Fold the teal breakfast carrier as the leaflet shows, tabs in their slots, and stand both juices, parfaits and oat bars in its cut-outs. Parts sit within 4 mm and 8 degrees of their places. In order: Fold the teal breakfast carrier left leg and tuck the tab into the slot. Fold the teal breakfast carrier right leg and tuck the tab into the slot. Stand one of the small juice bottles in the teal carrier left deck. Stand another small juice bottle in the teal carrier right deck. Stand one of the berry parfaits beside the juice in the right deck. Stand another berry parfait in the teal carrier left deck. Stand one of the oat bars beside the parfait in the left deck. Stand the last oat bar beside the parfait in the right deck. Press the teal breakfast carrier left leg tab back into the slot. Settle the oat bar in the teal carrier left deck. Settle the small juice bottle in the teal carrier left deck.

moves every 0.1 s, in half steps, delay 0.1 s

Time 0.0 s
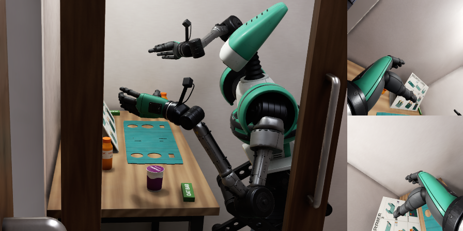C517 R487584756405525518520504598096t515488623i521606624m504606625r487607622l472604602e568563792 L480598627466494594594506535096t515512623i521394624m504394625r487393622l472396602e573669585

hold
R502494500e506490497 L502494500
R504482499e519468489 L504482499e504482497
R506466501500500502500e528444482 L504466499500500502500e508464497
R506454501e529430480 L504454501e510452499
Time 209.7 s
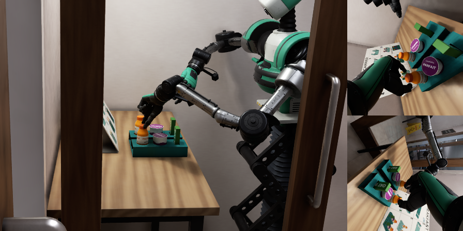C517 R512628726437578493514502401026t515518624i515575625m507544574r490540566l478539559e569582830 L483646691454588492516500401025t515481624i515426625m507457574r490460565l479461559e575622626

hold
hold
Lt500497500i500503500
Lt500495500i500505500
Lt500495500
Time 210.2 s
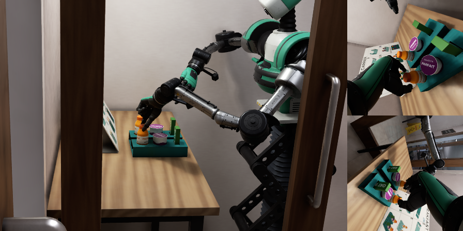C517 R512628726437578493514502401026t515518624i515575625m507544574r490540566l478539559e569582830 L483647691453588492516500401025t515481624i515425625m507457575r490460566l478461560e575622627

Lt500496500i500505500
Lt500496500i500505500
Li500505500
Lt500496500i500505500
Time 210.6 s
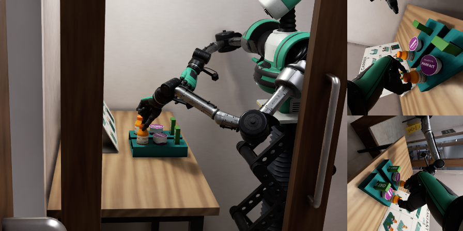C517 R512628726437578493514502401026t515518624i515575625m507544574r490540566l478539559e569582830 L482647691453588492516500401017t515476624i515431625m507457575r490460566l478461560e575622627

Lt500496500i500505500
Lt500499500i500502500
Lt500493498i501508497m500500498r500500499l501500499
Lt501485496i502516495m500500497r500500497l501500497
Lt502480494i503519493m500500497
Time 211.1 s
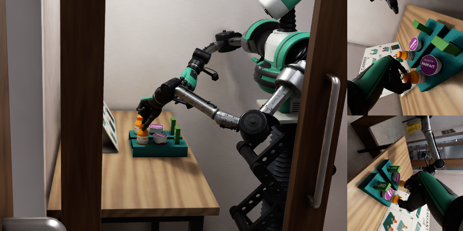C517 R512628726437578493514502401026t515518624i515575625m507544574r490540566l478539559e569582830 L483647691453588492516500401014t515474624i515434625m507457574r490460566l479461559e575622627

Li503518494m500500497r500500497l501500497
Lt502480494i503518494m500500497r500500497l501500497
Lm500500497r500500497
Lm500500497r500500497l500500498
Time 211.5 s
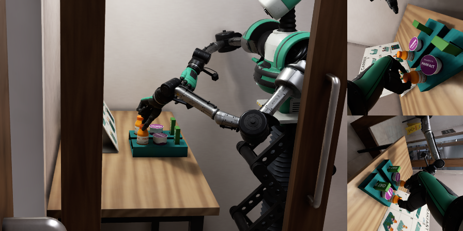C517 R512628726437578493514502401026t515518624i515575625m507544574r490540566l478539559e569582830 L482647691453588492516500401013t515473624i515435625m507457570r490460561l480461555e575622627

Lm500500497r500500497l500500498
hold
L500496500m500500497r500499498l500499498
hold
L500494498
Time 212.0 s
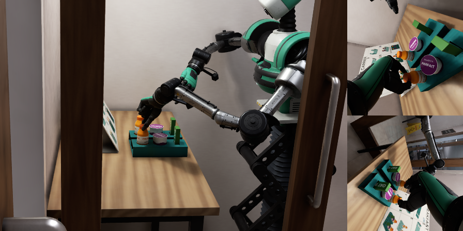C517 R512628726437578493514502401026t515518624i515575625m507544574r490540566l478539559e569582830 L482647691454588492516500401013t515473624i515435625m507457566r491460558l479460553e575622627

L502496496m500499498r499499499l500499499
hold
L500500498
L500500498m500499499r500499499l500499499
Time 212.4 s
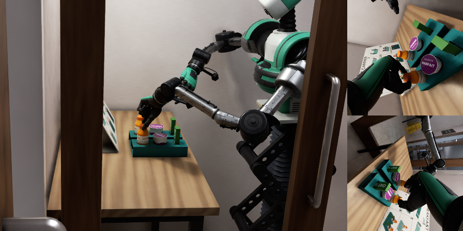C517 R512628726437578493514502401026t515518624i515575625m507544574r490540566l478539559e569582830 L483647690454588492516500401013t515473624i515435625m507456563r490459557l479459551e575622626

hold
L502502500
L500502500
L500502500
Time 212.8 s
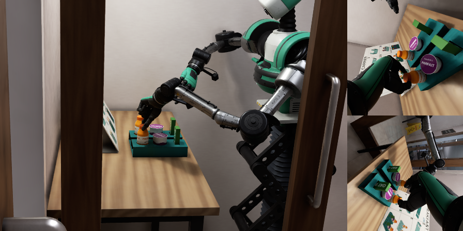C517 R512628726437578493514502401026t515518624i515575625m507544574r490540566l478539559e569582830 L482647690453588493516500401014t515473624i515435625m507455562r490458556l478458551e575622626

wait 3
Lt501485496i502514496r500499500
Lt500495499i501505499
Lt500501500i500499500r500501500
Lt500501500i500499500r500501500
Lt500502500i500499500
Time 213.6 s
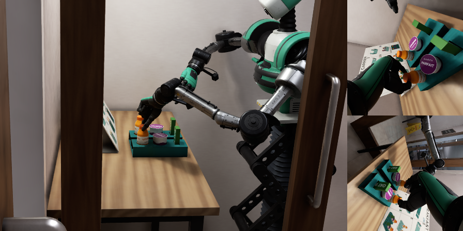C517 R512628726437578493514502401026t515518624i515575625m507544574r490540566l478539559e569582830 L483647690453588492516500401016t515475624i515433625m507455562r490458556l478458550e575622626

Lt500502500i500498500
Lt500506500i500495500m500501502r500500501l500501501
Lt500509500i500490500m500501506r500501504l500501503
Lm499500507l501503504
Lm499500506r500501507l501502505
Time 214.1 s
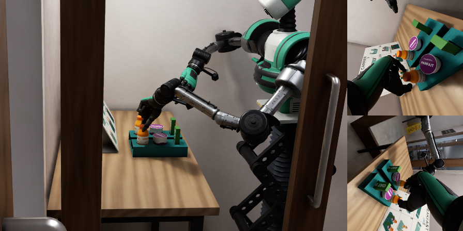C517 R512628726437578493514502401026t515518624i515575625m507544574r490540566l478539559e569582830 L482648690453588492516500401027t515482624i515425625m507456566r490459558l478459552e575622626

Lm500500505l500501503
Li500499500m500501504r500500504l500500502
L502496500t500502500i500499500m500501503r500500502l500500502
L508480501i500499500r500500502
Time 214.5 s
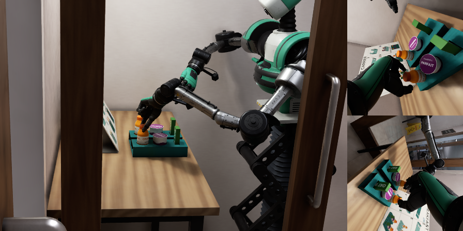C517 R512628726437578493514502401026t515518624i515575625m507544574r490540566l478539559e569582830 L482647690453588492516500401031t515485624i515422625m506456573r490460564l478461557e575622626

L516464499t500502500i500498500m500500501l500500502
L521454487
L522452470t500502500i500498500l501500501
L523456448
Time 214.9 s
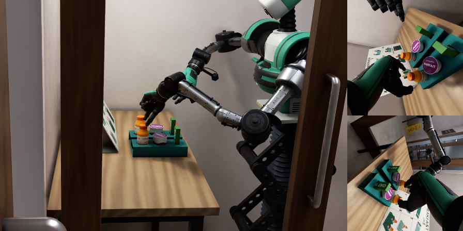C517 R512628726437578493514502401026t515518624i515575625m507544574r490540566l478539559e569582830 L486640688453588492516500401034t515487624i515420625m506457574r490460566l478461559e575621624

L521462432t500502500i500498500
L521466424e527490460
L519468425
L518472435
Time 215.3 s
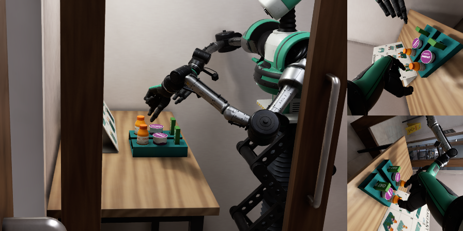C517 R512628726437578493514502401026t515518624i515575625m507544574r490540566l478539559e569582830 L490632673453588492516500401037t515489624i515418625m506457574r490460566l479461559e580618615

L514476447
L508486469
hold
hold
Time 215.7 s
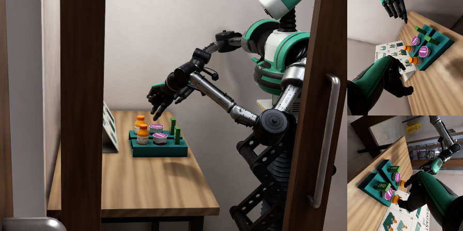C517 R512628726437578493514502401026t515518624i515575625m507544574r490540566l478539559e569582830 L493628664453588493516500401037t515489624i515418625m506457574r490460566l479461559e584616609

hold
hold
hold
hold
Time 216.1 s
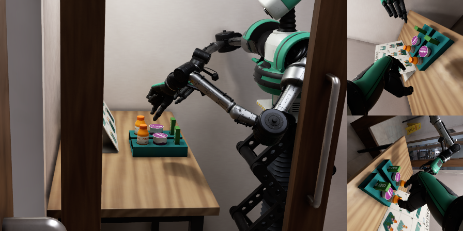C517 R512628726437578493514502401026t515518624i515575625m507544574r490540566l478539559e569582830 L492628664454588492516500401037t515489624i515418625m506457574r490460566l479461559e584616609

hold
hold
hold
hold
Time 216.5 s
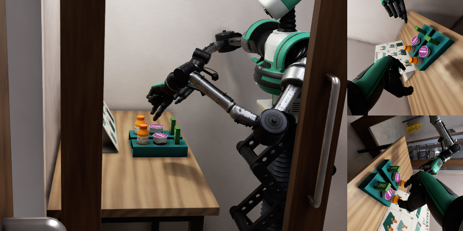C517 R512628726437578493514502401026t515518624i515575625m507544574r490540566l478539559e569582830 L492628664454588492516500401037t515489624i515418625m506457574r490460566l479461559e584616609

done
